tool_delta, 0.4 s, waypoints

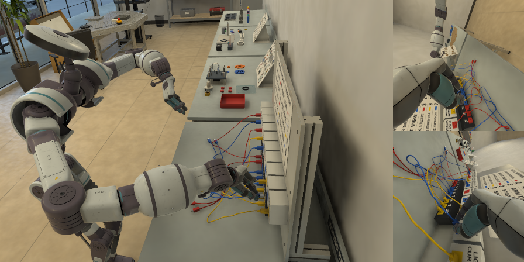R 163 792 881, 62 78 -4, 16 -8 98, 1, tips 21 43 153, 25 73 155, 9 56 79. L -111 691 1406, 63 77 -13, 13 6 99, 9, tips 22 -37 153, 23 -78 155, 8 -55 93. Base. Camera 1830, -3 50 86, 100 6 0

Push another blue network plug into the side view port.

R495503503499510504499t502510497i501490497m500500500 L500500501500500500501t500501501i500499500m500500500 B500500500
